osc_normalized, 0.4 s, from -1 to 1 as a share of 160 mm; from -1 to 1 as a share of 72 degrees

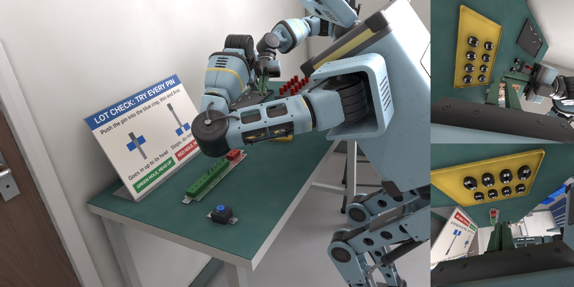R 445 -5 145, -20 74 -65, -96 -27 -1, 4. L 438 54 193, 16 -60 -78, 20 -76 62, 12. Base. Camera -161 1093 575, 56 -71 -44, -82 -55 -16

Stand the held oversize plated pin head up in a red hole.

[0.000, 0.000, 0.000, 0.000, 0.000, 0.000, 1.00, 0.016, -0.101, -0.090, -0.005, -0.001, 0.000, 0.78, 0.000, 0.000, 0.000]
